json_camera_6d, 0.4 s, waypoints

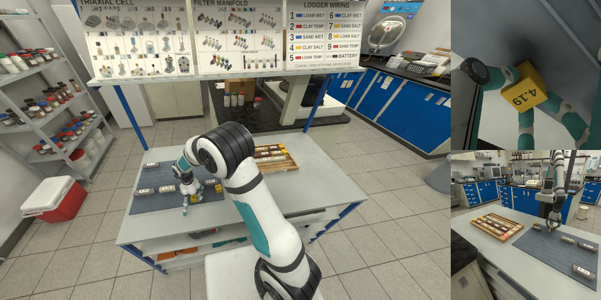R -174 261 841, 7 73 68, 100 -5 -5, 35, tips 0 -25 147, 104 -34 137, 14 21 146, -15 21 146, -100 -32 140. Base. Camera 1663, 0 -74 -68
{"arm": {"position": [-0.174, 0.261, 0.841], "rotation": [0.003, -0.677, 0.736, 0.998, -0.049, -0.050], "gripper": 0.035, "thumb": [0.000, -0.025, 0.147], "index": [0.104, -0.034, 0.137], "middle": [0.014, 0.021, 0.146], "ring": [-0.015, 0.021, 0.146], "little": [-0.100, -0.032, 0.140]}, "base": [0.000, 0.000, 0.000]}

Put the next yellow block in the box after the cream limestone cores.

{"arm": {"position": [-0.174, 0.257, 0.838], "rotation": [0.003, -0.677, 0.736, 0.998, -0.049, -0.049], "gripper": 0.021, "thumb": [0.000, -0.016, 0.143], "index": [0.094, -0.031, 0.143], "middle": [0.012, 0.014, 0.143], "ring": [-0.012, 0.016, 0.143], "little": [-0.100, -0.033, 0.139]}, "base": [0.000, 0.000, 0.000]}
